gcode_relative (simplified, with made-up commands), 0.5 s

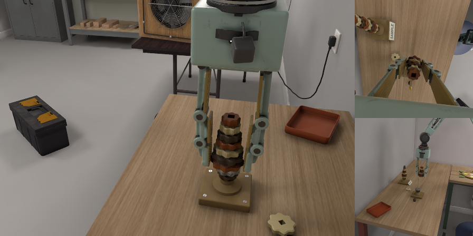R 669 226 1003, 0 1 -100, -100 0 0, 55. Base. Camera 690 -229 1323, -20 85 -49, 97 23 0

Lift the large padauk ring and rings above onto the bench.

G91 G1 X0.2 Y-1.2 Z-112.7 A0.0 B0.0 C0.0 S52.9
